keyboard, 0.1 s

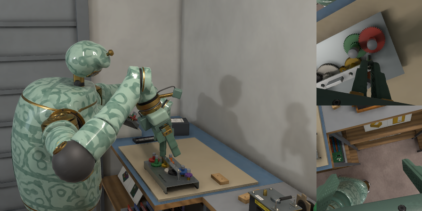R 28 364 1000, 39 91 14, 35 0 -94, 110. L 23 587 1506, 1 100 0, 31 0 95, 8. Base. Camera 680, 0 24 97, 100 0 0

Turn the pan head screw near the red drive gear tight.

L> e12 x8
